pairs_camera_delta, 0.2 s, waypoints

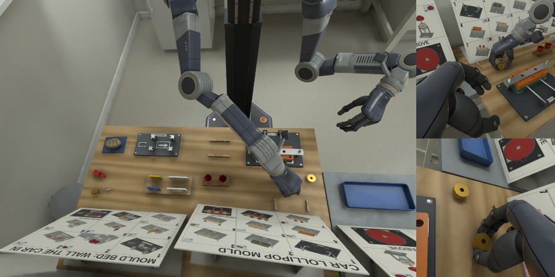R 282 171 799, 10 45 88, 79 50 -35, 25, tips 15 24 124, 24 64 126, 6 64 125, -10 40 66, -21 39 60. L 460 -67 749, -51 35 79, 29 -79 54, 44, tips 15 -17 124, 24 -76 125, 6 -76 125, -10 -40 66, -21 -39 60. Base. Camera 1647, -10 -46 -88

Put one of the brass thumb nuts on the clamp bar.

R: position x=-1 y=+0 z=+0 grip=-18 thumb thumb_x=+1 thumb_y=+15 thumb_z=-4 index index_x=-1 index_y=-4 index_z=-2 middle middle_x=+0 middle_y=-6 middle_z=-3 ring ring_x=+0 ring_y=+0 ring_z=-3 little little_x=+1 little_y=+0 little_z=-3 | L: position x=+0 y=+0 z=+0 grip=+1 thumb thumb_x=+0 thumb_y=+0 thumb_z=+0 index index_x=+0 index_y=+0 index_z=+0 middle middle_x=+0 middle_y=+0 middle_z=+0 ring ring_x=+0 ring_y=+0 ring_z=+0 little little_x=+0 little_y=+0 little_z=+0 | base forward=+0 left=+0 turn_left=+0.0
